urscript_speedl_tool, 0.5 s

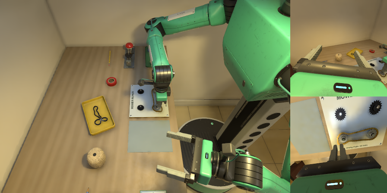R 68 725 537, 0 100 0, -3 0 100, 9. L 58 492 199, -95 7 30, 31 20 93, 110. Camera 803, 0 78 63, 100 1 0

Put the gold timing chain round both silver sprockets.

speedl(in_tool([0.003, 0.000, -0.022, 0.03, 0.06, 0.00]), a=5) # right
rq_move(213) # right
speedl(in_tool([0.000, 0.000, 0.000, 0.00, 0.00, 0.00]), a=5) # left
rq_move(0) # left
